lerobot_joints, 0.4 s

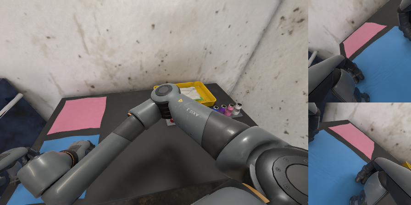R joints 82 13 -89 109 47 -102 130, 419 151 817, 1 1 -100, 96 -27 1, 36, tips 17 14 124, 25 63 124, 6 71 125, -13 57 121. L joints -20 78 2 133 54 -50 27, 468 333 817, 1 0 -100, -96 26 -1, 33, tips 16 -15 124, 25 -64 125, 6 -64 124, -13 -57 121. Torso joints 551. Base. Camera 126 -32 1312, 68 -28 -68, -38 -92 0
{"right_j1.pos": 81.7, "right_j2.pos": 12.8, "right_j3.pos": -89.3, "right_j4.pos": 109.4, "right_j5.pos": 46.7, "right_j6.pos": -102.5, "right_j7.pos": 129.8, "right_grip.pos": 38, "right_thumb_x.pos": 16.5, "right_thumb_y.pos": 14.0, "right_thumb_z.pos": 123.6, "right_index_x.pos": 25.0, "right_index_y.pos": 63.4, "right_index_z.pos": 124.5, "right_middle_x.pos": 5.6, "right_middle_y.pos": 70.6, "right_middle_z.pos": 125.0, "right_ring_x.pos": -13.5, "right_ring_y.pos": 57.0, "right_ring_z.pos": 121.5, "left_j1.pos": -20.1, "left_j2.pos": 77.9, "left_j3.pos": 1.7, "left_j4.pos": 133.0, "left_j5.pos": 53.8, "left_j6.pos": -49.7, "left_j7.pos": 27.1, "left_grip.pos": 34, "left_thumb_x.pos": 16.3, "left_thumb_y.pos": -14.7, "left_thumb_z.pos": 123.6, "left_index_x.pos": 25.0, "left_index_y.pos": -63.6, "left_index_z.pos": 125.0, "left_middle_x.pos": 5.6, "left_middle_y.pos": -64.2, "left_middle_z.pos": 124.3, "left_ring_x.pos": -13.5, "left_ring_y.pos": -57.2, "left_ring_z.pos": 120.7, "t1.pos": 551.4, "forward.pos": 0.0, "left.pos": 0.0, "turn_left.pos": 0.0}

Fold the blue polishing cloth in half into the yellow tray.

{"right_j1.pos": 81.6, "right_j2.pos": 12.6, "right_j3.pos": -89.5, "right_j4.pos": 109.1, "right_j5.pos": 46.7, "right_j6.pos": -102.3, "right_j7.pos": 129.8, "right_grip.pos": 33, "right_thumb_x.pos": 16.4, "right_thumb_y.pos": 16.2, "right_thumb_z.pos": 123.4, "right_index_x.pos": 24.8, "right_index_y.pos": 56.5, "right_index_z.pos": 124.5, "right_middle_x.pos": 5.6, "right_middle_y.pos": 69.6, "right_middle_z.pos": 124.9, "right_ring_x.pos": -12.7, "right_ring_y.pos": 48.8, "right_ring_z.pos": 121.1, "left_j1.pos": -20.4, "left_j2.pos": 77.6, "left_j3.pos": 1.6, "left_j4.pos": 132.9, "left_j5.pos": 53.5, "left_j6.pos": -49.4, "left_j7.pos": 27.0, "left_grip.pos": 27, "left_thumb_x.pos": 17.2, "left_thumb_y.pos": -16.3, "left_thumb_z.pos": 123.5, "left_index_x.pos": 24.9, "left_index_y.pos": -60.6, "left_index_z.pos": 124.5, "left_middle_x.pos": 5.6, "left_middle_y.pos": -56.4, "left_middle_z.pos": 124.4, "left_ring_x.pos": -12.2, "left_ring_y.pos": -48.4, "left_ring_z.pos": 121.3, "t1.pos": 551.0, "forward.pos": 0.1, "left.pos": 0.0, "turn_left.pos": 0.0}
